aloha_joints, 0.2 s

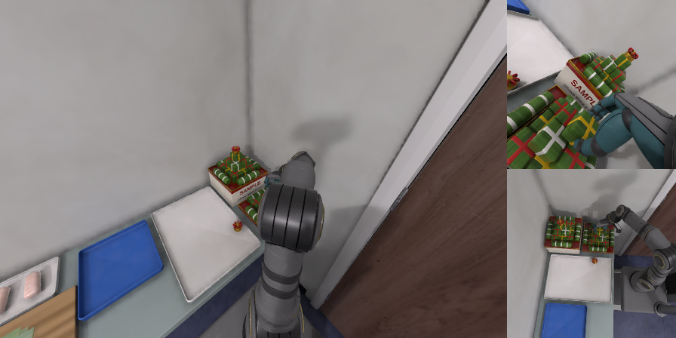R joints 37 6 -22 109 43 53 -81, 355 -289 125, 0 0 -100, 100 0 0, 37, tips 13 14 104, 18 63 105, 3 64 105. Torso joints 432. Base. Camera 6 102 620, 62 -51 -59, -64 -77 0
[0.646, 0.106, -0.381, 1.897, 0.751, 0.920, -1.418, 0.46, 0.013, 0.014, 0.104, 0.018, 0.063, 0.105, 0.003, 0.064, 0.105, 0.432, 0.000, 0.000, 0.000]

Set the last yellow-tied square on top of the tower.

[0.650, 0.116, -0.380, 1.915, 0.770, 0.901, -1.444, 0.28, 0.014, 0.030, 0.101, 0.018, 0.054, 0.103, 0.004, 0.058, 0.103, 0.432, 0.000, 0.000, 0.000]
